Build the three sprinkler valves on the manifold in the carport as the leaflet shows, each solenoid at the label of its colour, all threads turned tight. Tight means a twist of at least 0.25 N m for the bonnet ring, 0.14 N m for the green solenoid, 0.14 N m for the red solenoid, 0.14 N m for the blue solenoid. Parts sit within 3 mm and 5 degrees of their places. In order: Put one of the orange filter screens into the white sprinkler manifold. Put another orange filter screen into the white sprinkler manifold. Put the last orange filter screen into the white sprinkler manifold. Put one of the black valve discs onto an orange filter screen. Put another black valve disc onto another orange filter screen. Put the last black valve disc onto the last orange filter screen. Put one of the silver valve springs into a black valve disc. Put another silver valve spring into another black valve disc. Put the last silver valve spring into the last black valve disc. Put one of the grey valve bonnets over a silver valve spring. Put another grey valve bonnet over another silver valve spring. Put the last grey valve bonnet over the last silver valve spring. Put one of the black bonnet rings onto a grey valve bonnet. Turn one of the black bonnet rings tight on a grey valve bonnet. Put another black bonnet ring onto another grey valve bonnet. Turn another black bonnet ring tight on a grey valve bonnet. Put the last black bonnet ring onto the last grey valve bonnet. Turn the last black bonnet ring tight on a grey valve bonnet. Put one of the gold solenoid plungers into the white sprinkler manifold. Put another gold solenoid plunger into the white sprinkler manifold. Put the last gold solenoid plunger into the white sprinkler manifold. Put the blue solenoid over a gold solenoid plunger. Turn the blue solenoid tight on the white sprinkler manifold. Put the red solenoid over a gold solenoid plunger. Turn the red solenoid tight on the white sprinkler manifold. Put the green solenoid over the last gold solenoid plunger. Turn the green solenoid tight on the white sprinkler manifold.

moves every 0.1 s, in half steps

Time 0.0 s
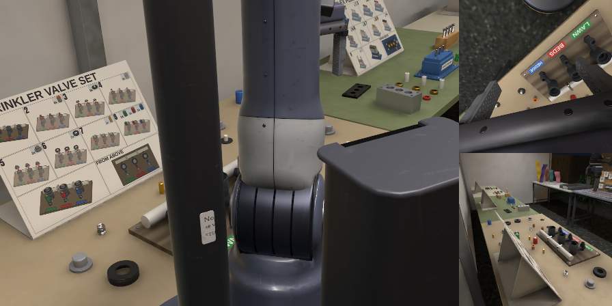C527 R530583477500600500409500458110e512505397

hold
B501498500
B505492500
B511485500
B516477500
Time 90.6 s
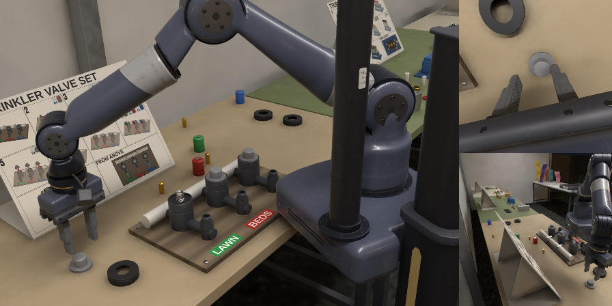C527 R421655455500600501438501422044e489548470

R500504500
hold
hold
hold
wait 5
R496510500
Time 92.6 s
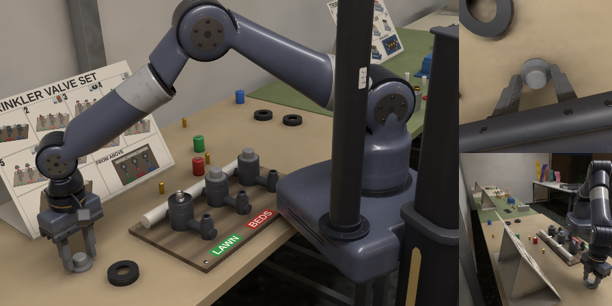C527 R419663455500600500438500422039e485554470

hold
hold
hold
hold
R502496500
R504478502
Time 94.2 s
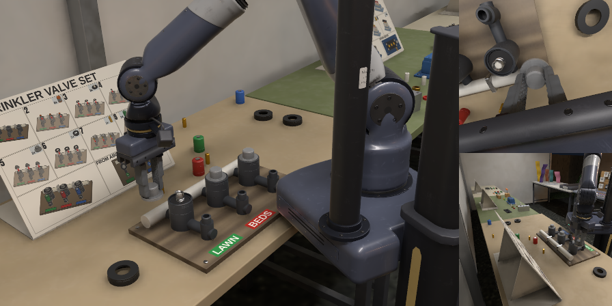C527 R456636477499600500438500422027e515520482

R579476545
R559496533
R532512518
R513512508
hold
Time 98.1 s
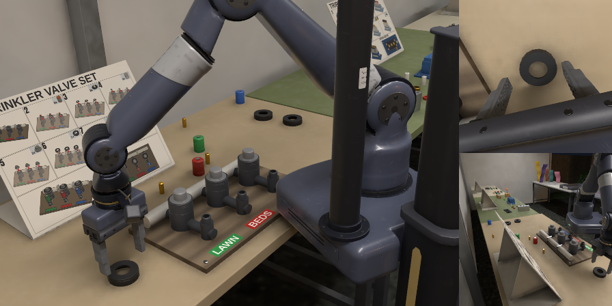C527 R443657446500600500438500422075e498537465

hold
hold
hold
R498508500
R496520500
R498526500
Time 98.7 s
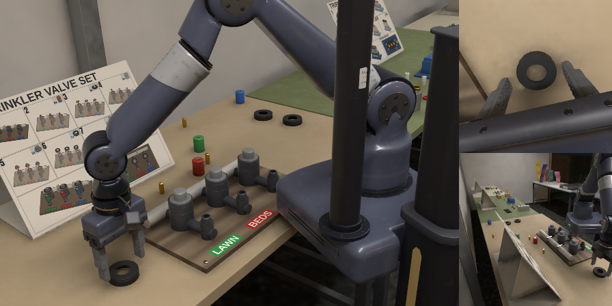C527 R442661446500600500438500422075e497539465

R498524500
R500520500
R500514500500500500475
R502506500
hold
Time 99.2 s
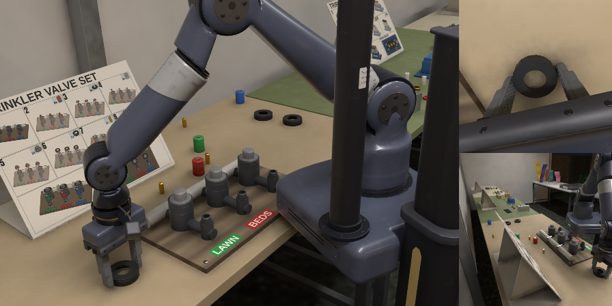C527 R442665446500600500438500422058e494542464

hold
hold
hold
R502496502500500500491
R504478502
R507456509500494500500
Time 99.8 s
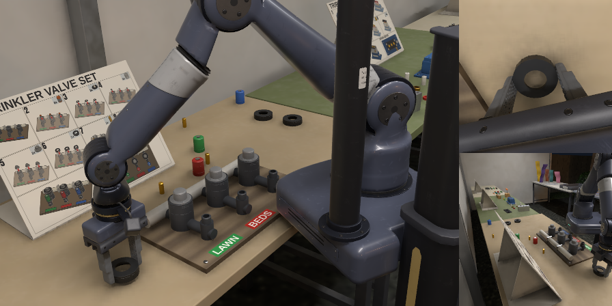C527 R442662446500600500438500421058e495541464

R519442526500468500500
R531438544500442500500
R538438555500428500500
R542440557502424500500
R544442559502422500500
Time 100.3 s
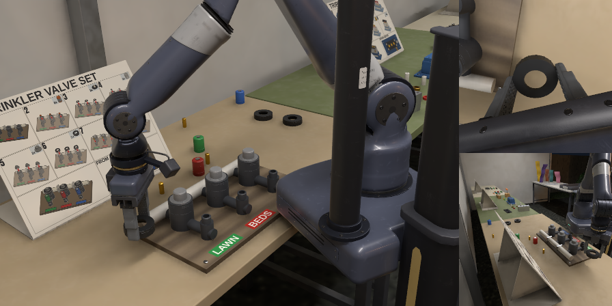C527 R451645459499600500493500400058e507527472

R544444559502422498500
R545452565502422498500
R547460568500422500500
R551472570500422500500
R549486568502428498500
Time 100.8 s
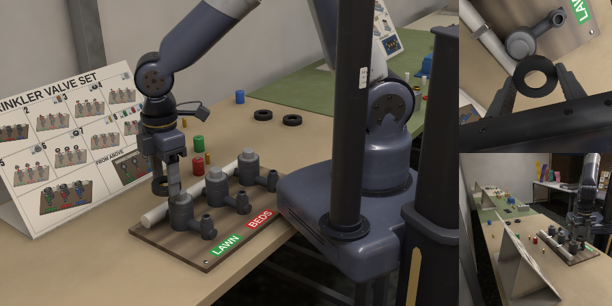C527 R463635477500600499561500421058e521516482

R537502550502448498500
R523514531502468500500
R511512513500486500500
R504504504500496500500
hold
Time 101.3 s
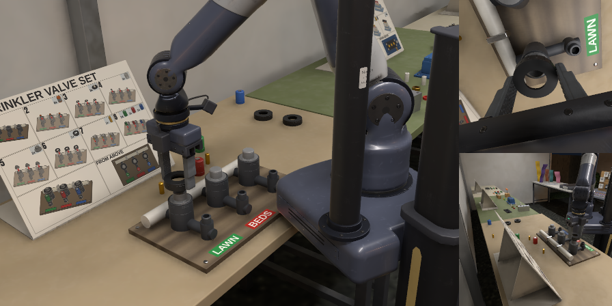C527 R467637483500600500577500436058e523515485

hold
hold
R502508500
R502518500
R502528500
R502530502
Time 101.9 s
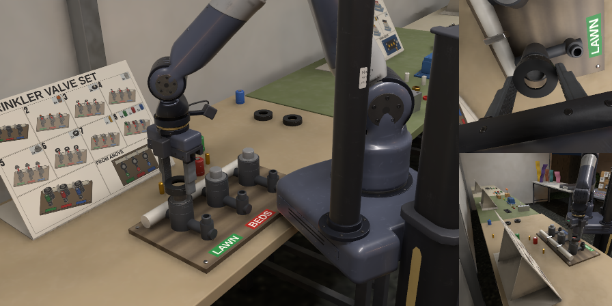C527 R467641483500600500576500436058e520516485

R502526502
R502518500
R502512500
R500508500
R502504500
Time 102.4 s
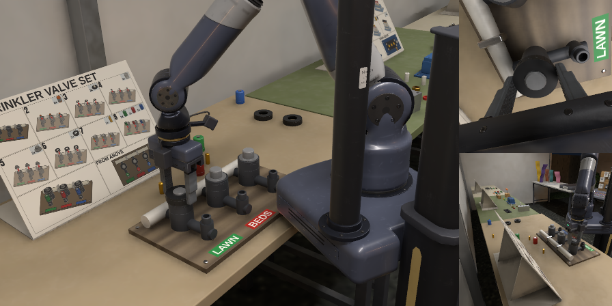C527 R467646483500600500576500436058e516519485

hold
hold
R502502500500524500500
R502502500500552500500
R502502500500578500500
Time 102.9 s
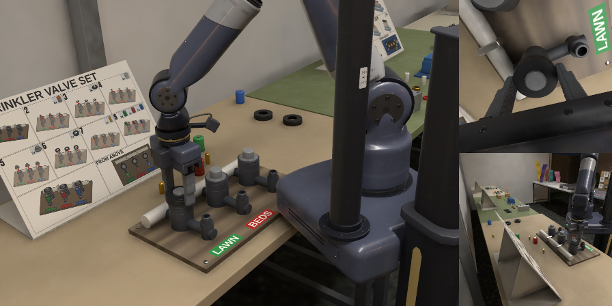C527 R467646483500600500563500422058e516519485

R502502500500598502500
R502502500500610502500
R502502500500612500500
R502502500500610500500
R502502500498610500500
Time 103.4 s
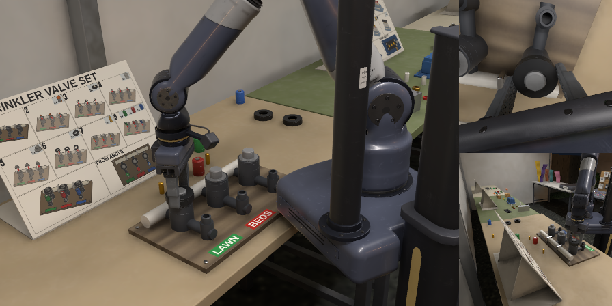C527 R467646483500600500470500405058e516519485

R502502500498610500500
R502502500500612502500
R502502500500612502500
R502502500498612502500
R502502500498612502500
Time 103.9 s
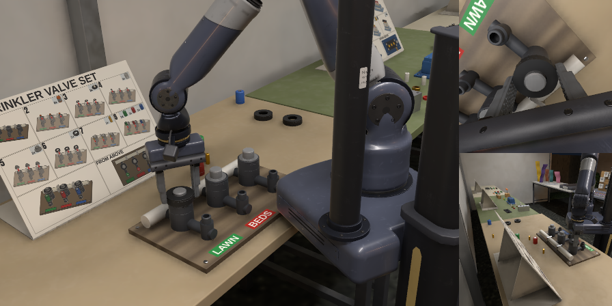C527 R467646483500600501403500478058e516519485

R502502500498612502500
R502502500498610502500
R502502500500612502500
R502502500500610502500
R502502500500608502500
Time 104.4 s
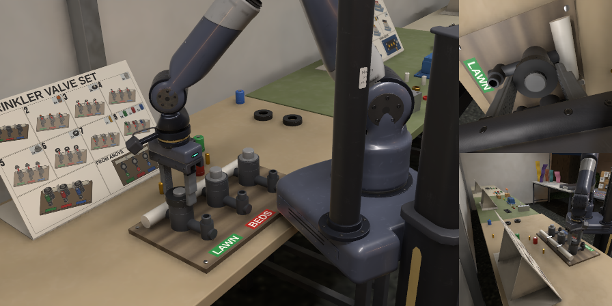C527 R467646483500600500432500573058e516519485

R502502500500588502500
R502500500500566500500
R502500500500538500500
hold
hold
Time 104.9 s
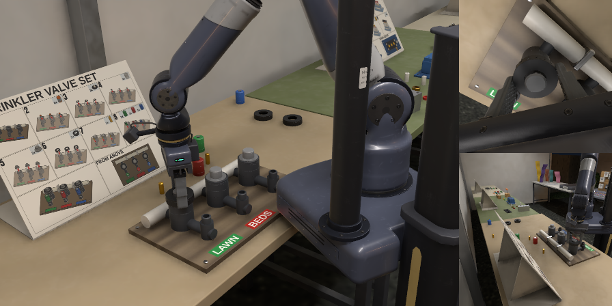C527 R467646483500600500476500597058e516519485

hold
R502500500500500500510
hold
hold
hold
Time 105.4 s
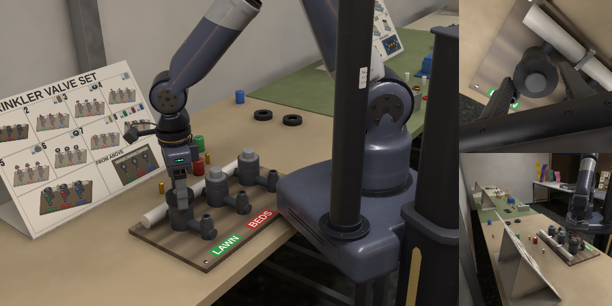C527 R467646483500600500476500597068e516519485

R502500500500482500500
R502500500500448500500
R502500500500418500500
R502498502500402500500
R502498502500394500500
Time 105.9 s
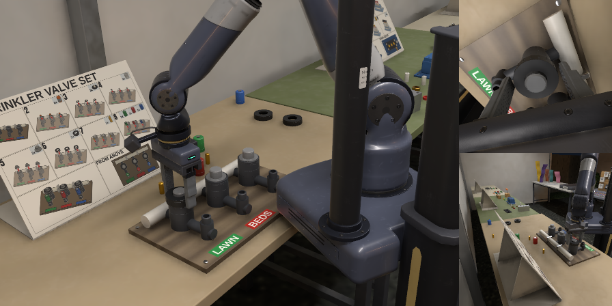C527 R467647483500600500429500570068e516519485

R502498500500388500500
R502500500500388500500
R502500500500390500500
R502500500500390500500
R502498500500390500500
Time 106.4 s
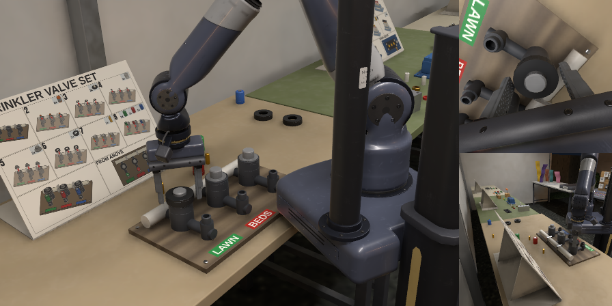C527 R467647483500600500404500473068e516519485

R502498500500390500500
R502498500500390500500
R502500500500392500500
R502500500500390500500
R502500502500390500500
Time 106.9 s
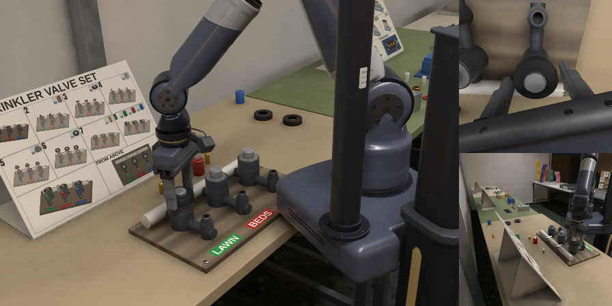C527 R467647483500600500475500403068e516519485

R500498502500390500500
R500498500500390500500
R502500500500390500500
R502500500502390500500
R502498500502390502500
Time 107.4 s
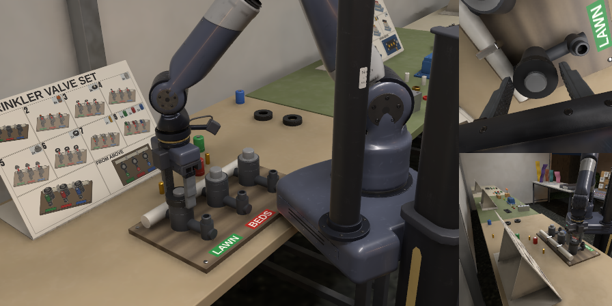C527 R467647483500600500571500430068e516519485

R502498500500390500500
R502498502500390500500
R502500500500394500500
R502500500500408500500
R502500500500434500500
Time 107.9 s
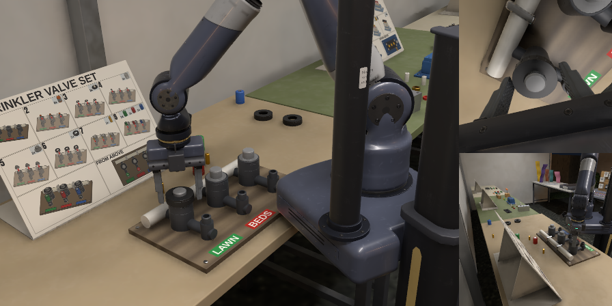C527 R467647483500600500598500521068e516519485

R502498500500470500500
R502498500
hold
R502500500500500500483
hold
hold
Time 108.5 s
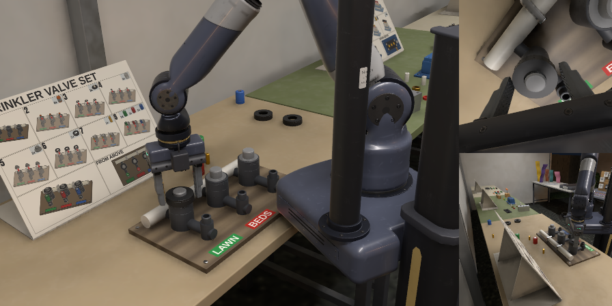C527 R467647483500600500594500534068e516519485

R502498502
hold
hold
hold
hold
R502498500500500500490
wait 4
R502498500500536500500
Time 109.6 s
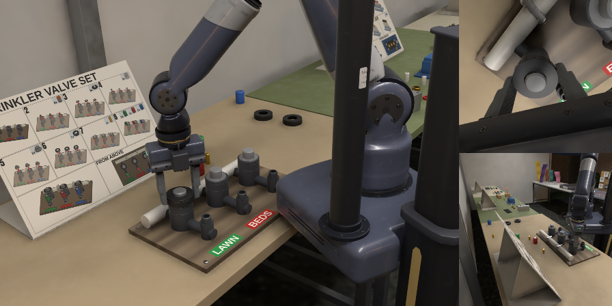C527 R467647483500600500594500534058e516519485

R502498500500572502500
R502498500500592502500
R502498500500606500500
R502498500500608500500
R502498500500612502500
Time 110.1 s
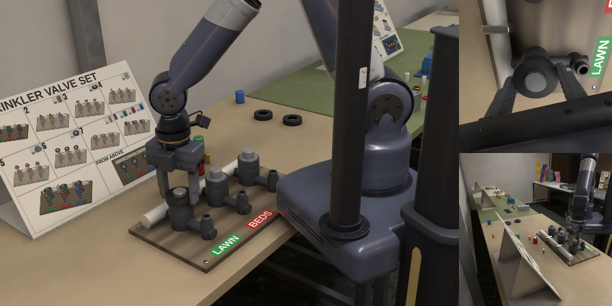C527 R467647483500600500587500450058e516519485

R502498500500610502500
R504498500500612500500
R504498500500610500500
R504498500500610502500
R504498500500610502500
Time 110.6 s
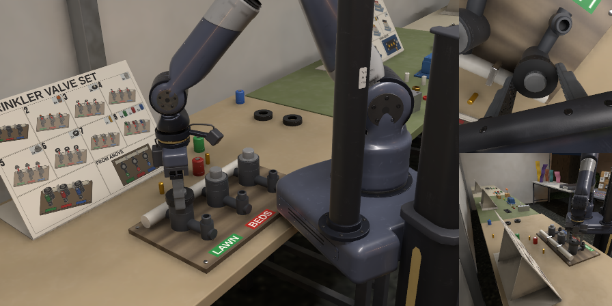C527 R467647483500600500500500400058e516519485

R504498500500610500500
R504498500498610500500
R504498500498612500500
R504498500498610500500
R502498500498610500500
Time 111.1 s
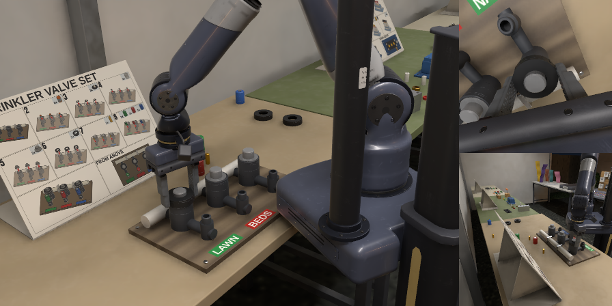C527 R467647483500600500414500449058e516519485

R502498498498612502500
R502498498500608502500
R502498498500608502500
R502498500500610502500
R502498500500610502500
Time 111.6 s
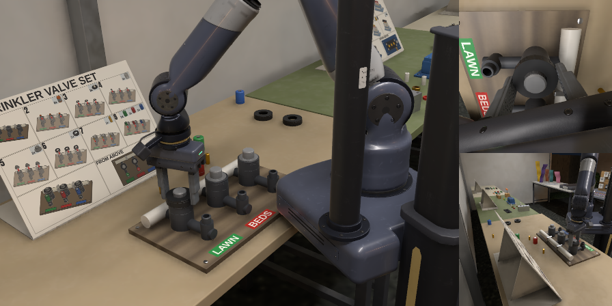C527 R467647483501600500413500549058e515519485

R502498500500608502500
R502498500500600502500
R502498500500584502500
R502498500500550502500
hold
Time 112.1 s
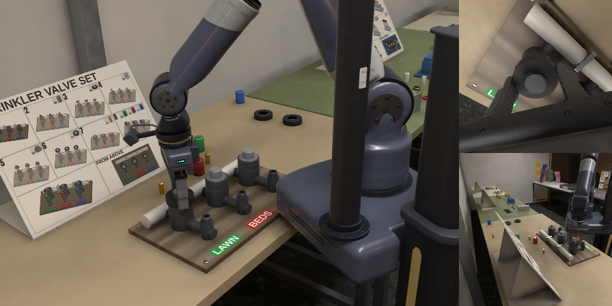C527 R467647483500600500475500597058e515519485

hold
hold
R502498500500500500510
R502498500500500500509
hold
